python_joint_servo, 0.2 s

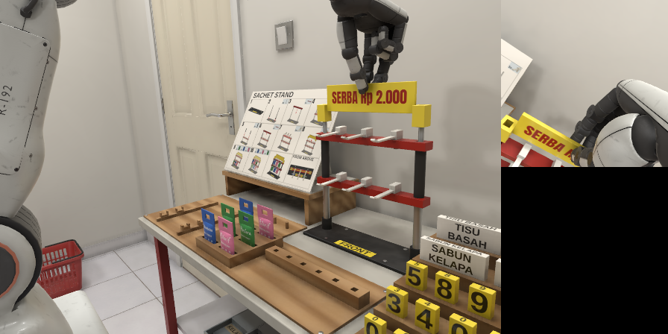R joints 6 13 73 -13 59 -19, 747 -38 363, 11 1 -99, 99 -6 11, 1, tips 21 55 177, 34 76 178, 9 78 177, -14 61 79, -31 59 72. Torso joints 382. Base. Camera 89 -515 376, 57 79 -22, 80 -60 -7
arm.servo_j([0.103, 0.232, 1.270, -0.223, 1.031, -0.332])
arm.gripper.move(0.001)
arm.move_thumb(0.021, 0.055, 0.177)
arm.move_index(0.034, 0.076, 0.178)
arm.move_middle(0.009, 0.078, 0.177)
arm.move_ring(-0.014, 0.061, 0.079)
arm.move_little(-0.031, 0.059, 0.072)
torso.move(0.382)
base.move(0.000, 0.000, 0.000)

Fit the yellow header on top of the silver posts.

arm.servo_j([0.103, 0.234, 1.281, -0.218, 1.022, -0.332])
arm.gripper.move(0.000)
arm.move_thumb(0.024, 0.074, 0.170)
arm.move_index(0.031, 0.065, 0.174)
arm.move_middle(0.008, 0.070, 0.173)
arm.move_little(-0.030, 0.059, 0.072)
